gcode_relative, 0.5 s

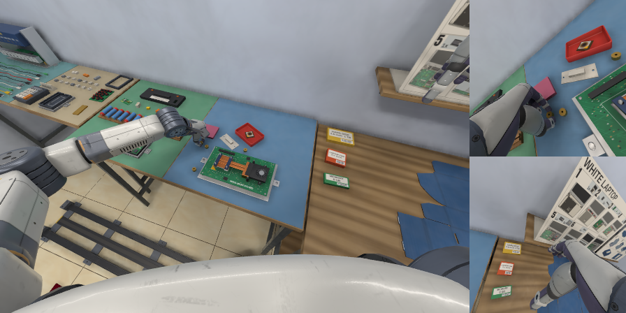R 410 -450 367, 0 0 -100, 62 -79 0, 96, tips 15 -12 123, 21 106 124, 4 106 125, -13 107 122, -28 104 102. L 610 92 15, 0 0 -100, -90 43 0, 3, tips 15 -34 124, 16 -59 125, 6 -44 72, -10 -40 64, -21 -39 57. Base. Head -5 54. Camera 123 -6 564, 59 -5 -81, -9 -100 0

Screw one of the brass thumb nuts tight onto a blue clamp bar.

T2 G91 G1 X0.9 Y0.0 Z15.7 A0.0 B0.0 C0.0 S0.0
T2 M100 (index) -0.4 0.9 0.3
T2 M100 (middle) 0.1 -0.3 -4.1
T2 M100 (ring) 0.1 0.0 -4.2
T2 M100 (little) -0.5 -0.8 -2.9
